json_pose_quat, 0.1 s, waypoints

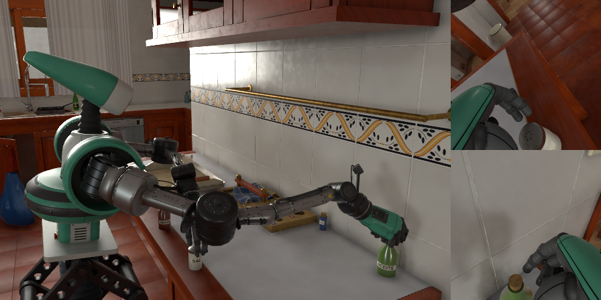R 731 -489 117, 50 28 -82, 52 -85 2, 27, tips 15 17 125, 15 76 125, 6 44 74, -10 40 66, -21 39 60. L 271 -210 67, 0 -4 -100, -3 100 -4, 57, tips 15 -11 124, 23 -83 125, 6 -84 125, -10 -41 66, -21 -39 59. Base. Camera -87 -1137 591, 43 87 -23, 90 -45 -1
{"right": {"position": [0.731, -0.489, 0.117], "rotation": [0.070, -0.917, -0.263, -0.292], "gripper": 0.027, "thumb": [0.015, 0.017, 0.125], "index": [0.015, 0.076, 0.125], "middle": [0.006, 0.044, 0.074], "ring": [-0.010, 0.040, 0.066], "little": [-0.021, 0.039, 0.060]}, "left": {"position": [0.271, -0.210, 0.067], "rotation": [0.003, 0.014, -1.000, 0.018], "gripper": 0.057, "thumb": [0.015, -0.011, 0.124], "index": [0.023, -0.083, 0.125], "middle": [0.006, -0.084, 0.125], "ring": [-0.010, -0.041, 0.066], "little": [-0.021, -0.039, 0.059]}, "base": [0.000, 0.000, 0.000]}

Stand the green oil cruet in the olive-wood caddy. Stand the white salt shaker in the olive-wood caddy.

{"right": {"position": [0.735, -0.487, 0.111], "rotation": [0.067, -0.916, -0.269, -0.289], "gripper": 0.021, "thumb": [0.015, 0.025, 0.124], "index": [0.016, 0.069, 0.124], "middle": [0.006, 0.044, 0.072], "ring": [-0.010, 0.040, 0.064], "little": [-0.021, 0.039, 0.058]}, "left": {"position": [0.271, -0.210, 0.059], "rotation": [0.002, 0.020, -1.000, 0.019], "ring": [-0.010, -0.040, 0.067], "little": [-0.021, -0.040, 0.059]}, "base": [0.000, -0.001, 0.000]}
